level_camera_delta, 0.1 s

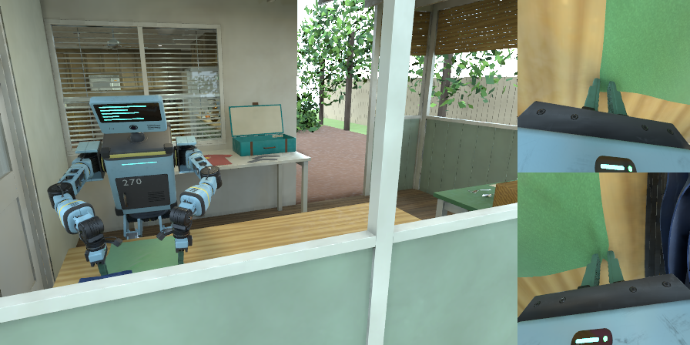R -626 733 1199, 7 99 7, 29 5 -96, 15. L -342 733 1284, -9 100 2, -28 -4 96, 15. Base. Camera 1547, 0 26 96, 100 2 0

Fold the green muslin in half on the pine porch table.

R498503503501500501497 L500501503501500500497 B500500500
